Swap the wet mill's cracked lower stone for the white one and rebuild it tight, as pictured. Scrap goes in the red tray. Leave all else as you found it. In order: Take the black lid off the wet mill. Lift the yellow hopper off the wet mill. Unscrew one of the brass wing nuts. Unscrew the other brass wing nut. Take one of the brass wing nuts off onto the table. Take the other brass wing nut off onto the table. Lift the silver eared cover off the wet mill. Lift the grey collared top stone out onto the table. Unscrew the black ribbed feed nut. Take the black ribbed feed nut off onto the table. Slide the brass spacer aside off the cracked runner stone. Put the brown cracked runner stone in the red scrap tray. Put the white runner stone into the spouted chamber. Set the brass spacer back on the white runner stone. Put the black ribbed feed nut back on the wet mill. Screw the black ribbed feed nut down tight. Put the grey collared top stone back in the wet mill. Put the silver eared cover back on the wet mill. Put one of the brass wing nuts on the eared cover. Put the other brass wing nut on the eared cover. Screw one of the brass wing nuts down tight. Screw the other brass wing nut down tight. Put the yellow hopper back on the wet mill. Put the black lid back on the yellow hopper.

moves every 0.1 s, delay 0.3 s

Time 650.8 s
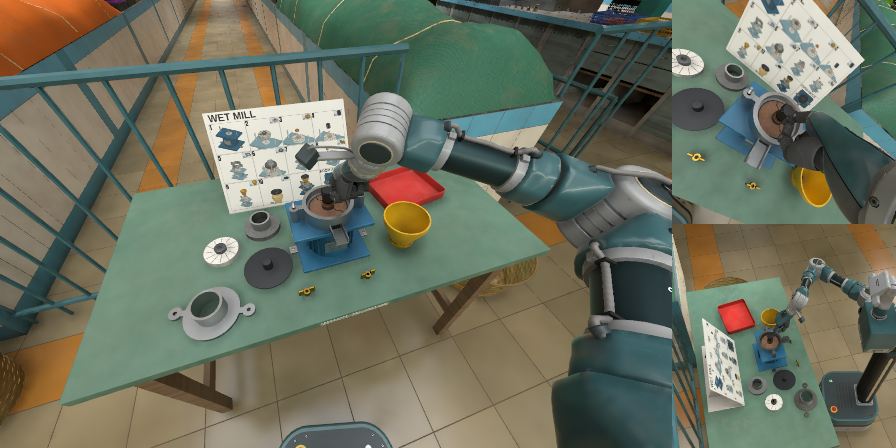C547 R508594344504599485470516594000t533578594i529609622m505540564r491538559l478537554e591559305 E497547

R480500531508500502500
R480500530508500502500
R484500525507500502500
R490500514
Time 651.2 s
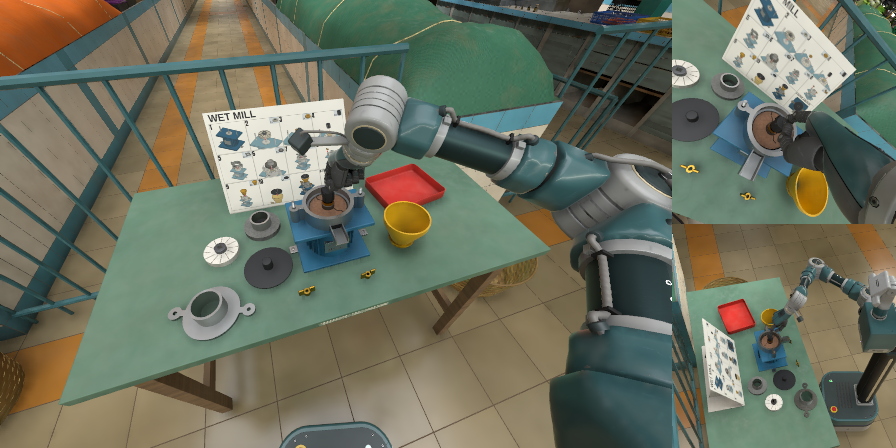C547 R503592352502600491470509595000t533578594i529610621m505540564r491538559l478537554e586558308 E497547

R496500505
R499500500501500500500
hold
hold
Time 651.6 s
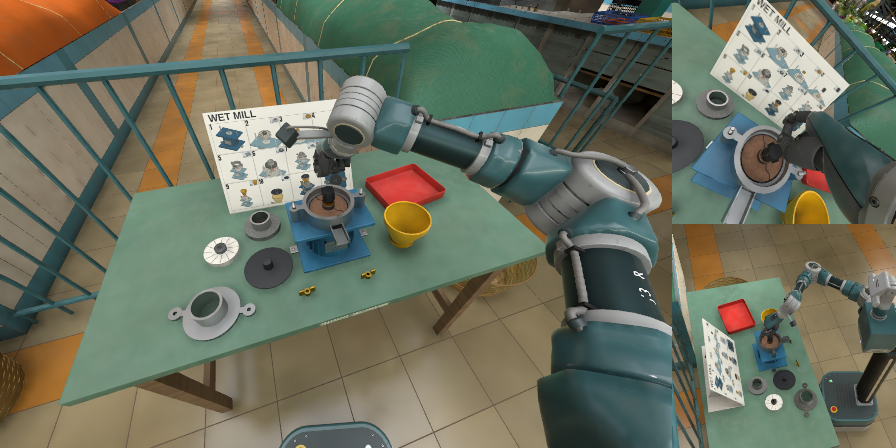C547 R498592361500600498469502595000t533578594i529610621m505540564r491538559l478537554e582559310 E497547

R496499502501500500500
R494499505
R495499504501500500500
hold
